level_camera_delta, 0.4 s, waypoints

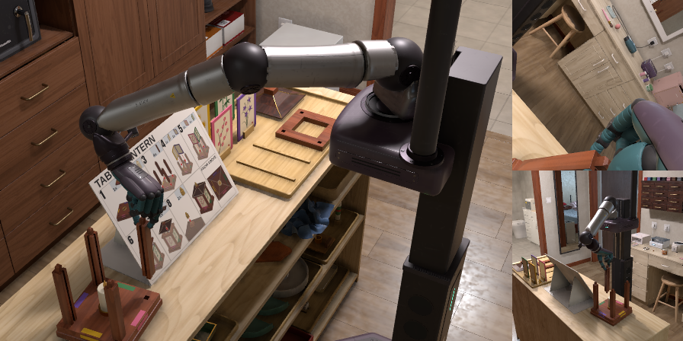R -245 1045 1210, -9 96 -27, 93 -2 -38, 9, tips 15 29 124, 15 61 125, 7 45 63, -10 43 56, -22 42 51. Base. Camera 2148, 0 60 80, 100 0 0

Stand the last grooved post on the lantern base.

R492526476499498500491t501514496i502487496m500500501r500499500l500500500 B500500500
